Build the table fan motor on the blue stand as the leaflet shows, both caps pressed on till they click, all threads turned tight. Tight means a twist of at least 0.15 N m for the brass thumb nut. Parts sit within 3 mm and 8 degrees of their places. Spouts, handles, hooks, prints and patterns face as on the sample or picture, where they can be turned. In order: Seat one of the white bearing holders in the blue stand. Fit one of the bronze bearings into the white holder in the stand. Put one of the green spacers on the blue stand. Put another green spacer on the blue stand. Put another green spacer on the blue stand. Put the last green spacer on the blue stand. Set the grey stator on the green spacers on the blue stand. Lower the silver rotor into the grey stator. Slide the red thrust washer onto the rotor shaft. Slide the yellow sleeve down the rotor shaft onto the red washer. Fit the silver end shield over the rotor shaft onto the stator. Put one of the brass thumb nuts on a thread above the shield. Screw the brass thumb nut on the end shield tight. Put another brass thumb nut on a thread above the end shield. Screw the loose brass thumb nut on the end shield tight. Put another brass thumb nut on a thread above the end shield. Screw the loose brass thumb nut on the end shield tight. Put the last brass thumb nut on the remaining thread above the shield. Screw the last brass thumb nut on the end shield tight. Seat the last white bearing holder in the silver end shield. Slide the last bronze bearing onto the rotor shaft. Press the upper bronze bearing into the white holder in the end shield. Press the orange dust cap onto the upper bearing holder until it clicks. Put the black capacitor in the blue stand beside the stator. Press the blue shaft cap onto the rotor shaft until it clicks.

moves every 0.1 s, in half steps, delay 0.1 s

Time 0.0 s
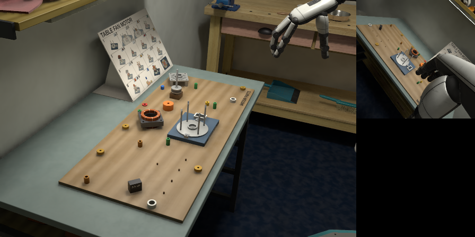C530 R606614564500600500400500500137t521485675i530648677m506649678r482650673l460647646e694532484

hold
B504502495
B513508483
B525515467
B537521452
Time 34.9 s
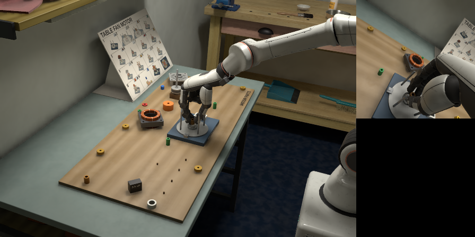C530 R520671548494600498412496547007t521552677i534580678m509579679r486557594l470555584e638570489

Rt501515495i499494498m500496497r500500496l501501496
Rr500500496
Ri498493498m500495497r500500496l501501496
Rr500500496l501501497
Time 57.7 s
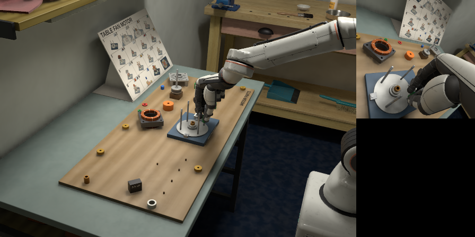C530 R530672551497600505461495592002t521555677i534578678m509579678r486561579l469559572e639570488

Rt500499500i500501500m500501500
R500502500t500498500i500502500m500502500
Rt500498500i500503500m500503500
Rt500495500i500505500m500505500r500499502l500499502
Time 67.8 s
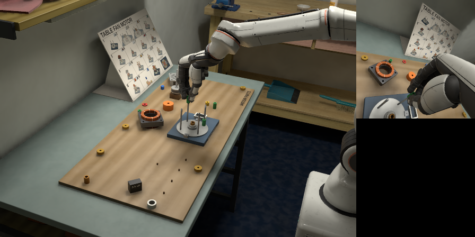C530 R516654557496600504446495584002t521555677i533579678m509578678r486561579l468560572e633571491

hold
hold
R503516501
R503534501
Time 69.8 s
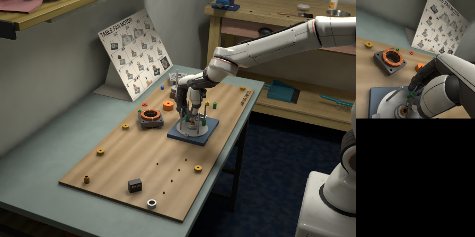C530 R515673557497600504446495584016t521548677i534585677m509585678r486557590l469556581e628571493

R502464499i500500501r500500503l501500502
R502444499
R500432500i500501500r500499502l501499501
R501436502
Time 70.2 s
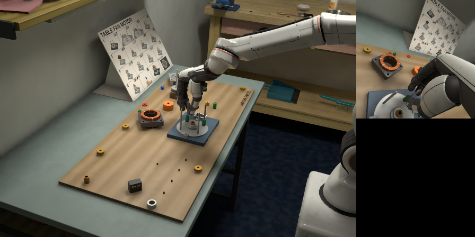C530 R515664557496600504446495584016t521548677i534585678m509585678r486558593l470557583e630571492

R504450502500498500500l500499501
R510466510
R516478520500496500500
R530492537500492500500
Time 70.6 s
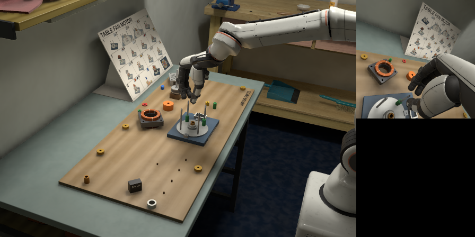C530 R517655559496600504445494583016t521548677i534586678m509585678r486557594l469555584e634570491

R542502554500490500500
R555512569500488500500
R562518576500484500500
R564522580500484500500
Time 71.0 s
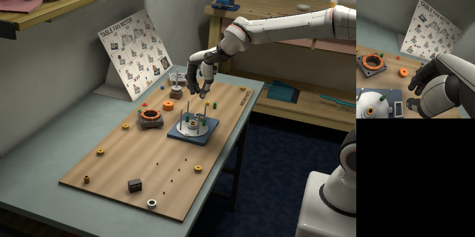C530 R526656571496600504438495578016t521548677i534586678m509585678r486557594l469555584e636570490

R564524580502484499500
R557524572503486501500
R551524564501488502500
R540518548500492500500
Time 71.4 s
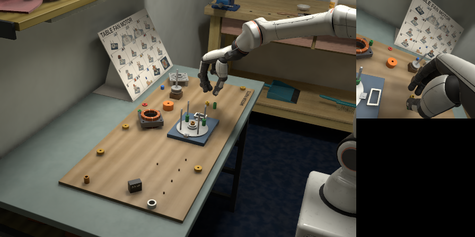C530 R539662588496600503429495570016t521548677i534586678m509585678r486557594l469555584e636570493

R527512532502494499500
R513504515
hold
hold
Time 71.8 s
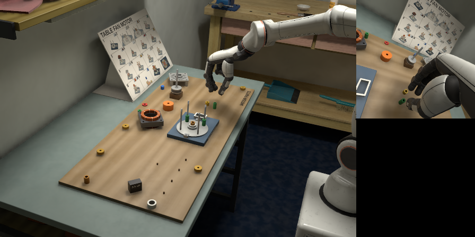C530 R543664594496600503426495568016t521548677i534586678m509585678r486557594l469555584e635571496

hold
R502516499
R502534499
R501552497
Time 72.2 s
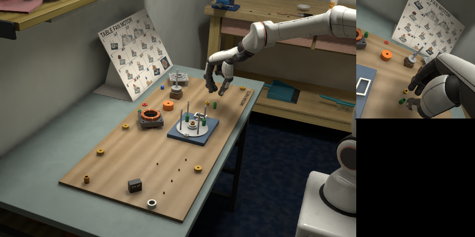C530 R543666594496600504427495568016t521548677i534586678m509585678r486557594l469555584e634571496

R501558497t500504500i500498500m500497500
R502550499t500506500i500496500m500495500
R502534499t500506500
R502516499t500506500i500496500m500495500
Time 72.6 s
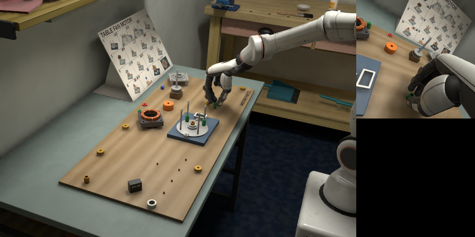C530 R543677594496600504427495568009t521552677i534583678m509581678r486557594l469555584e632571499

Rt500505500i500496500m500495500
Rt500500499i500496500m500498500
Rt500503499i499499500l501500500
Rt501508497i499499499m499498498r500500498l501500498
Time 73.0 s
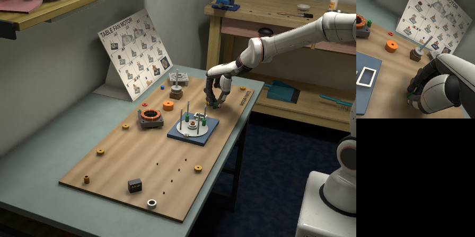C530 R543679594496600504427494568004t521554677i534580678m509578678r486557594l469555584e631571500

Rt501512497i499498499m499496498r500500496l501501496
Rt501512496i499496498r500500496
Rt501510497m500495498r500500496l501501496
Ri499495498r500500496l501501497
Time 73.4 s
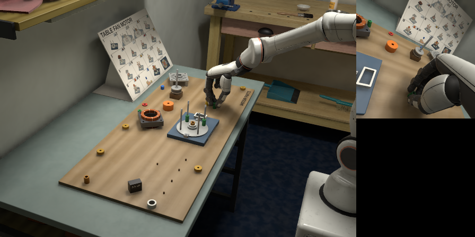C530 R543679594496600504427495568002t521557676i534581678m509579678r486557590l470556581e631571500

Rr500500496l501501497
Rr500501496l500501497
Rr500501496l500501497
R502496499
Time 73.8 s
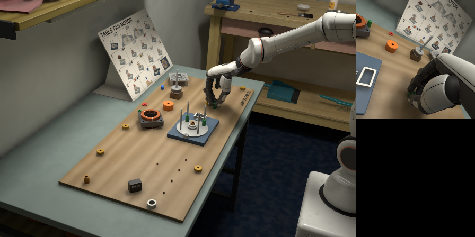C530 R543679594496600504427495568002t521557676i534581678m509579678r486557585l470558576e631571500

R501484497r499501496l500501497
R497472495500498500500
R493466490500494500500
R490466482500490500500r500502498l500501499
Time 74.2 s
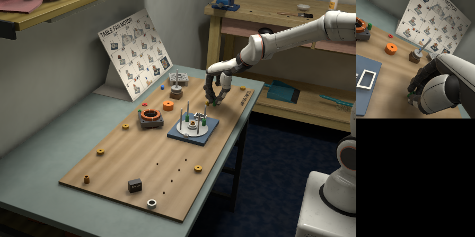C530 R543675593496600504426494567002t521557676i534581678m509579678r486558581l469559573e632571499

R479454466500482500500
R468444449498474501500
R459442436498468501500t501508497r499502499
R455446431500464500500
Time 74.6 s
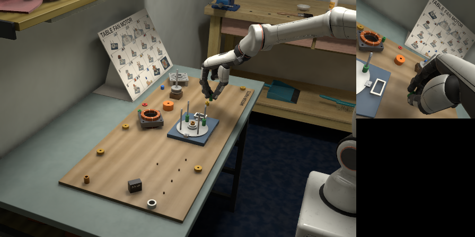C530 R538665585495600503417494555002t521557676i534581678m509579678r486560580l469560573e635571495

R452448426500460500500
R453454428497460499500
R453460428496462501500
R453464428497462502500
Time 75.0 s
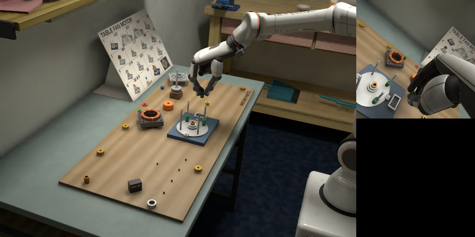C530 R526653567495600502403495526002t521556676i534581678m509578678r485561579l469560572e636570493

R452468426497462502500
R453472428498462501500
R457482437498466501500
R462490444496470501500
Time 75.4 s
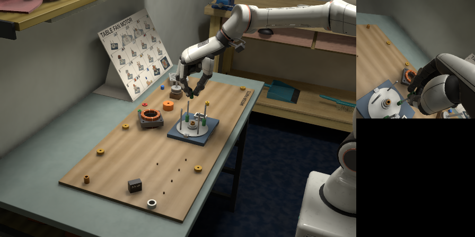C530 R516647552495600501400495498002t521556676i534581678m509578678r485561579l469560572e633571494

R474498459496478501500
R484504472498484501500
R488512479498488501500
R490518482498490501500
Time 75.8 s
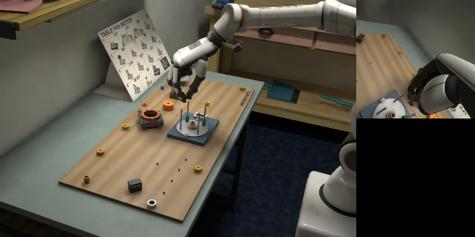C530 R512648545495600500401495486002t521556676i534581678m509578678r485561579l469560572e630571495

R495514489
hold
hold
R501500502
hold
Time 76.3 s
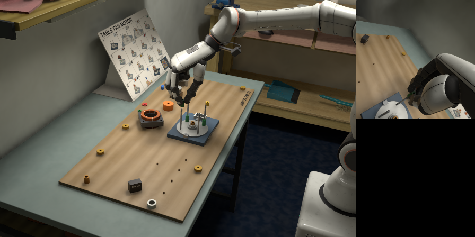C530 R510650543494600499402494482002t521556676i534581678m509578678r485561579l469560572e629571496

R501508502
R501514502498500501500
R500518500
R500514500
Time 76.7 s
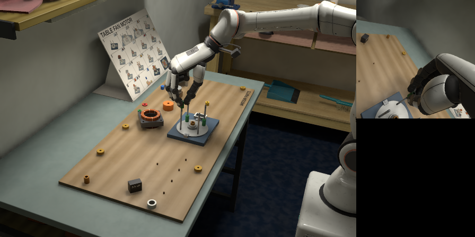C530 R510652544494600499402494482002t521556676i534581678m509578678r485561579l469560572e628572497

hold
hold
hold
R503516501
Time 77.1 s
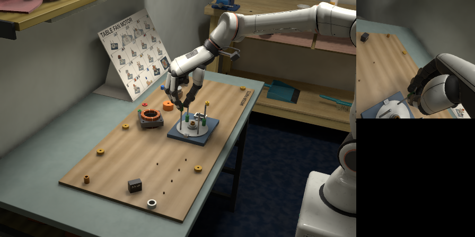C530 R510654544494600498402494483002t521556676i534581678m509578678r485561579l469560572e628572497

R502534499t500508498m500495497
R502550499
R502554499
R503556501
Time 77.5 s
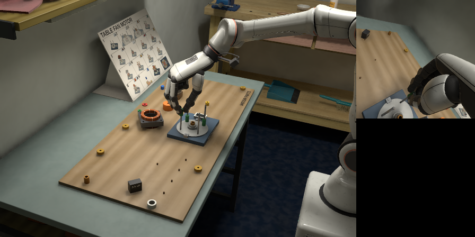C530 R510662544494600498402494483002t521556677i534580678m509578677r485561579l469560572e626572498

R503550501t500507498i499497499m499496499
R502540499t500502500i500499500m500499500
R502524499t500499500i500501500m500501500
R502508499t500499500i500501500
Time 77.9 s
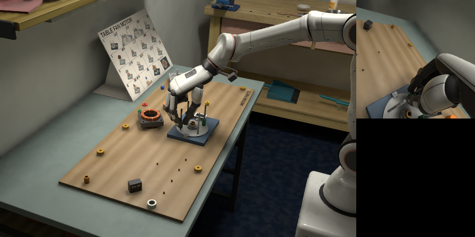C530 R510672544494600498402494483003t521555677i533580678m509578678r485561579l469560572e624573500

R503502501t500498500i500502500m500502500
Rt500498500i500503500m500502500
Rt500496500i500504500m500504500
R502498499i500504500m500504500
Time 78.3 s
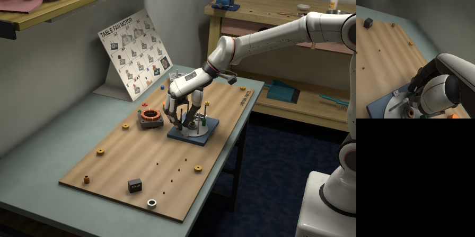C530 R510673544494600499402494483007t521553677i534583678m509580678r485561579l469560572e623573500

Rt500497500i500502500r500499501l500499501
Rt500498500i500499500r500498506l501497504
Ri500498500r501498505l501495506
R502496499r501498509l500498505
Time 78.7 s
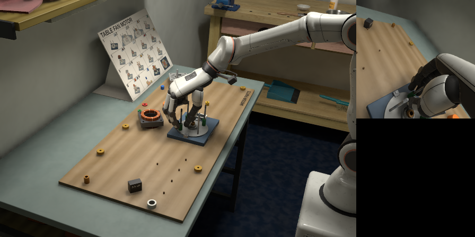C530 R510673544494600499402494483014t521550677i534586678m509584678r485560581l468559574e624573500

R502480499
R500460500r499500505l501500502
R501440502r499500503l501500502
R503430501t501498499i500501500m500501500r500500503l501500502
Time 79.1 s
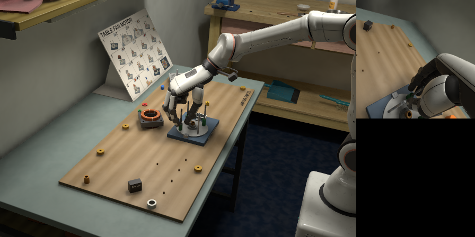C530 R510669544494600499402494483014t521549677i534584678m509584678r486558590l469556579e625572499

R503434501l501500502
R498446501t500499500r500499502l501500502
R490466507l500500503
R480480516503502501500
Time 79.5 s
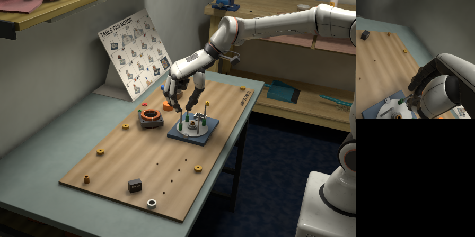C530 R510656544494600499402494483017t521547676i534585678m509585678r486558593l470556582e628572497

R463494530503504501500l500500502
R445502543502504503500
R428514554502504503500
R421520562505506504500
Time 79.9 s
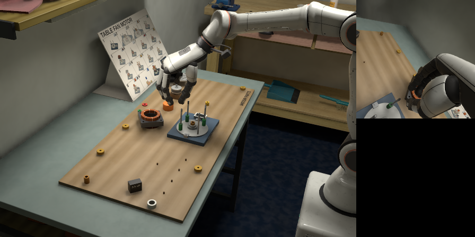C530 R500654551493600500401493485016t521548677i534585678m509585678r486557594l469556584e617575504

R418526564505506504500
R421528562506506505500
R425528556506506505500
R433524551506506505500
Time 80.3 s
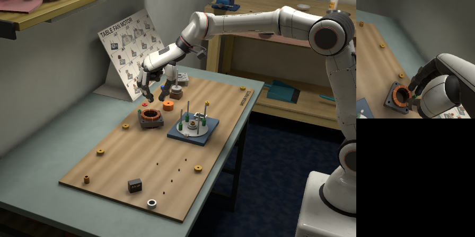C530 R484659564493600503401493488016t521548677i534585678m509585678r486557594l469556584e605581513

R448518541
R465512527503504505500
R485504513
hold
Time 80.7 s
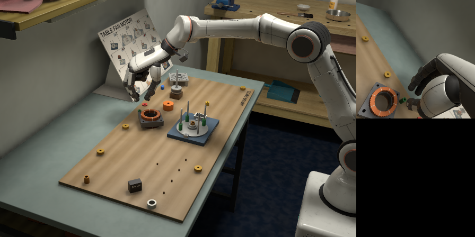C530 R473664573492600505401492491016t521548677i534585678m509585678r486557594l469556584e595590519

hold
hold
R500514500
R500532500
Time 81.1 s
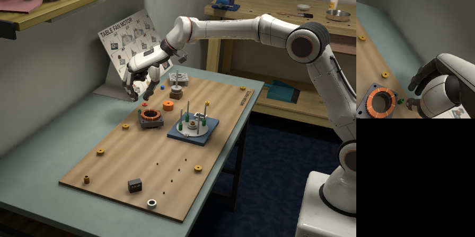C530 R472664573490599506401491492016t521548677i534585678m509585678r486557594l469556584e595590519

R502550499
R502554499t500503500i500498500m500498500
R502548499t500506500i500496500m500495500
R502534499i500496500
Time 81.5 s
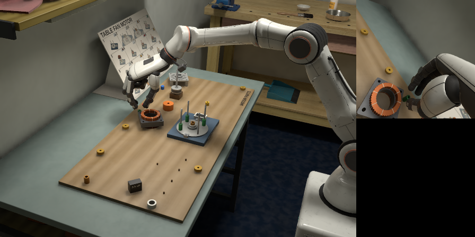C530 R472674573490599506401491492016t521548677i534585678m509585678r486557594l469556584e594591520

R502514499t500505500i500496500m500495500
Rt500505500i500496500m500495500
Rt500500499i500495500m500495500
Rt500502499i500499500m500499500
